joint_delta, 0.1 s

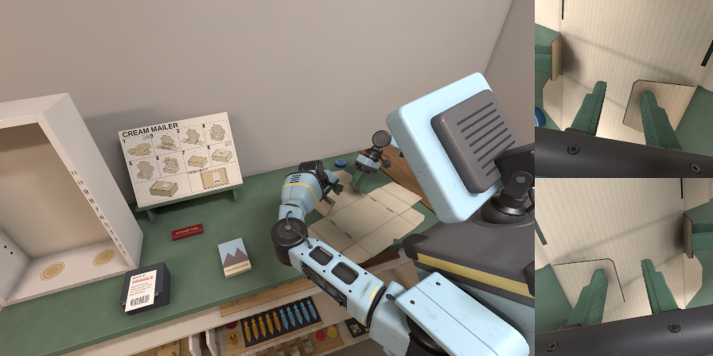R joints 119 32 -86 69 116 -74 29, 629 -128 70, -4 55 -83, -6 83 56, 38. L joints 118 19 -83 71 105 -68 51, 621 2 67, 3 -54 -84, -4 84 -54, 38. Torso joints 342. Base. Camera 8 561 753, 74 -34 -58, -47 -88 -8

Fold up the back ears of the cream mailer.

R470494502494496524486498 L480497482494505538483498 B500500500
